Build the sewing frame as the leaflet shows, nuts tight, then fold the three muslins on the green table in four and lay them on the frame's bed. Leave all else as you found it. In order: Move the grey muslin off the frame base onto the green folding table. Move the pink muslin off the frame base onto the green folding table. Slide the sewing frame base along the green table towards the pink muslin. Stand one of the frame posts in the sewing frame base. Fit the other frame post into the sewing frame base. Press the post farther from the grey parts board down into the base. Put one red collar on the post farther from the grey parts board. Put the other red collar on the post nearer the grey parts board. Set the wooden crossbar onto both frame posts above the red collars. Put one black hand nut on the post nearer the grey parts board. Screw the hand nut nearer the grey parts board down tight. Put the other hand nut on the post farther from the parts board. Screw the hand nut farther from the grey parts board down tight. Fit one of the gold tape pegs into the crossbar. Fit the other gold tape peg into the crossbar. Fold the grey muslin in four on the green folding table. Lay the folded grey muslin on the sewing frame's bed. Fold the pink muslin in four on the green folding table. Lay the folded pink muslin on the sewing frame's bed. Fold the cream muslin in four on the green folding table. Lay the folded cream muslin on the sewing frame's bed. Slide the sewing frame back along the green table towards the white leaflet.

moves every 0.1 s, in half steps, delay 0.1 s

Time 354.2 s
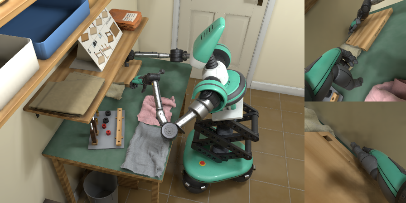C543 R422824685463593500407463498000t565596580i523580605m504584611r487578606l468569591e547791690 L481799608488598512569518430042t515482624i521425626m504425625r487425622l473422609e525796512

R502498500
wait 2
R504498499
R508498499
R510500498
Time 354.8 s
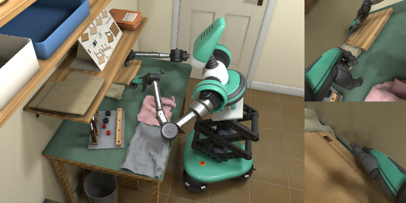C543 R422824685463593500407463498000t565596580i523581605m504584611r487578606l468569591e547791690 L481799608488598512569518430042t515482624i521425626m504425625r487425622l473422609e525796512

R512500496
R513498496
R515498495i500496499l501497500
R515500495i500495499
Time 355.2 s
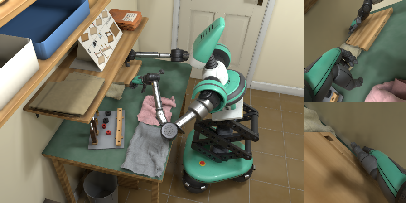C543 R424824684463593500407463498000t565596580i523584606m504584611r487578606l468571591e548792692 L481799608488598512569517430042t515482624i521425626m504425625r487425622l473422609e525796512

R513500496i500494498l501496499
Ri500493498l501495499
Ri501492497
Ri501492497l501495499
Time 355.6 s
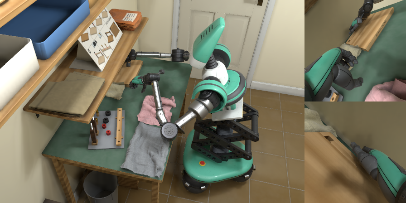C543 R425824684463593500407463498000t565596580i523584606m504584611r487578606l468571591e550793694 L481799608488598512569517430042t515482624i521425626m504425625r487425622l473422609e525796512

Ri500492497
Ri500493497
hold
hold
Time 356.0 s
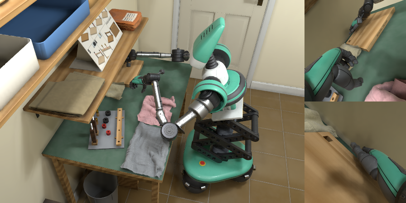C543 R426824684463593500407463498000t565596580i523580605m504584611r487578606l469567590e550793694 L481799608488598512569517430042t515482624i521425626m504425625r487425622l473422609e525796512

hold
Rl500500501
Ri500497499
Ri499498500l500501501
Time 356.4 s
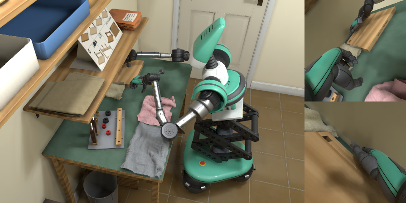C543 R426824684463593500407463498000t565596580i524578603m504584611r487578606l469566590e550794694 L481799608488598512569518430042t515482624i521425626m504425625r487425622l473422609e525796512

hold
Ri499499501l499502500
R502498500i500500501
R506498499
R514500498i500501500
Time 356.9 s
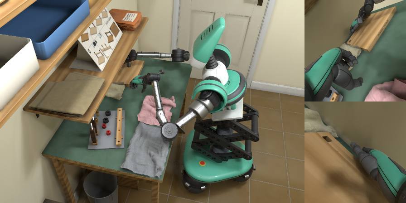C543 R426824684463593500407463498000t565596580i523578604m504584611r487578606l468568591e550794694 L481799608488598512569518430042t515482624i521425626m504425625r487425622l473422609e525796512

R523500494i500501500
R531500491
R539500488
R542500485i501494498l501496499
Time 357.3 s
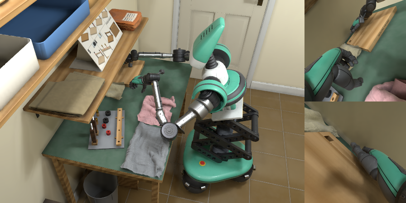C543 R429824683463593500407463498000t565596580i522585606m504584611r487578606l467572592e553796697 L481799608488598512569517430042t515482624i521425626m504425625r487425622l473422609e525796512

R546502484i501492497e534514533
R546504486i501491496l502494499
R546504486i501490496l501493499
R546504486i500490496
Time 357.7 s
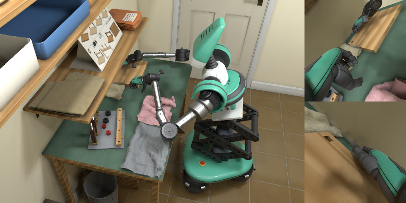C543 R437823681463593501407463498000t565596580i523585606m504584611r487578606l468572591e559798703 L481799608488598512569517430042t515482624i521425626m504425625r487425622l473422609e525796512

R546504486i500490496l501492499
R547506488i500490496
R547506488l501492498
R547506488l501492498
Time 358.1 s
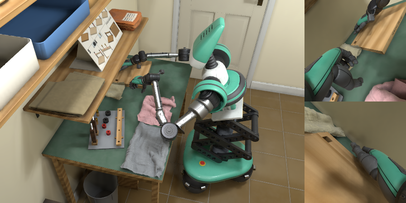C543 R444823679463593501407463497000t565596580i524582605m504584611r487578606l468571591e564800707 L481799608488598512569517430042t515482624i521425626m504425625r487425622l473422609e525796512

R547506488i499491496
R547506488l501492499
R546506486
R548508486i500494497l502493499
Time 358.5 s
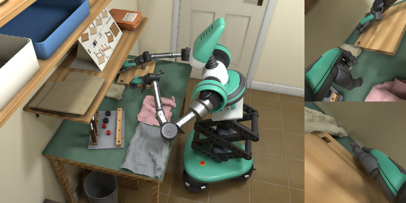C543 R452823677463593501407463497000t565596580i523579604m504584611r487578606l468569591e570802711 L481799608488598512569517430042t515482624i521425626m504425625r487425622l473422609e525796512

R546508486i500494497
R544508487
R537508488i500495498e525502514
R531510491
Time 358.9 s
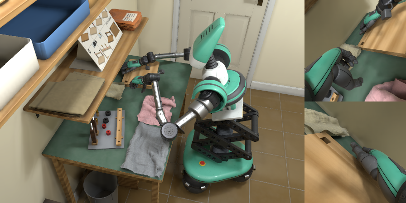C543 R459823675463593501407463497000t565596580i523579604m504584611r487578606l468569592e574803714 L481799608488598512569517430042t515482624i521425626m504425625r487425622l473422609e525796512

R521510492i499495498l501492498
Ri499496498
Rl501492498
Ri500497499
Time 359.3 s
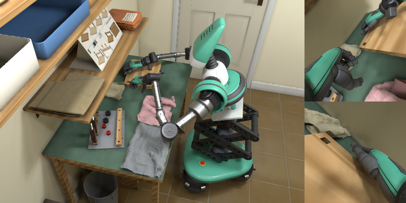C543 R462823674462593501407463497000t565596580i523578604m504584611r487578606l468569591e576802715 L481799608488598512569518430042t515482624i521425626m504425625r487425622l473422609e525796512

R508508497i500498499
Ri500499500
Ri500501500
Ri500501501l501496499
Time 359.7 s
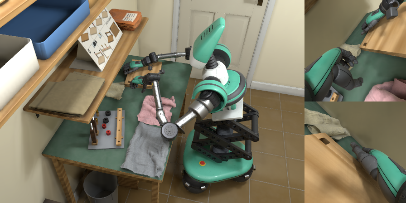C543 R463823674462593501407462497000t565596580i523576603m504584611r487578606l468566590e577802715 L481799608488598512569518430042t515482624i521425626m504425625r487425622l473422609e525796512

Ri500503501
Ri500503501l501498500
Rl501499500
Rl501500501
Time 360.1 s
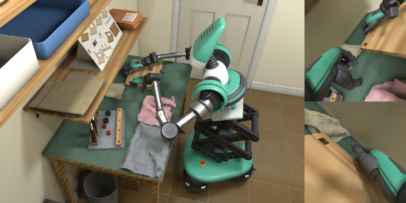C543 R463823674462593501407462497000t565596580i523579604m504584611r487578606l469565589e577803715 L482799608487598512569518430042t515482624i521425626m504425625r487425622l473422609e525796512

Rl500501501
hold
Rl499502502
R496506501l499502502
R490500502l499502502
